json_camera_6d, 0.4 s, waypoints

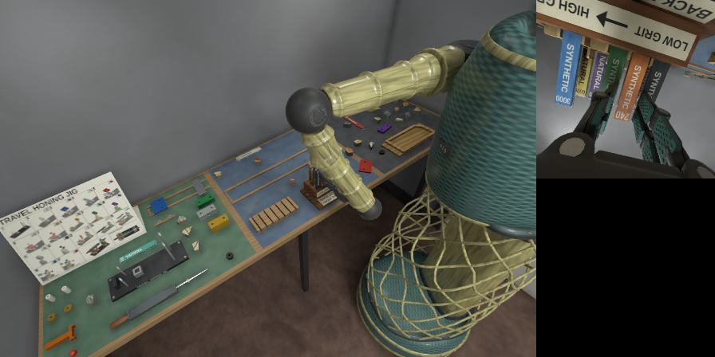R 249 -18 1136, -51 -54 67, -85 44 -30, 38. Base. Camera 954, -11 -70 -71
{"arm": {"position": [0.249, -0.018, 1.136], "rotation": [0.130, 0.717, 0.685, -0.850, 0.437, -0.295], "gripper": 0.038}, "base": [0.000, 0.000, 0.000]}

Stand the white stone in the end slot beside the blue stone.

{"arm": {"position": [0.257, -0.006, 1.119], "rotation": [0.142, 0.727, 0.671, -0.863, 0.423, -0.276], "gripper": 0.038}, "base": [0.000, 0.000, 0.000]}
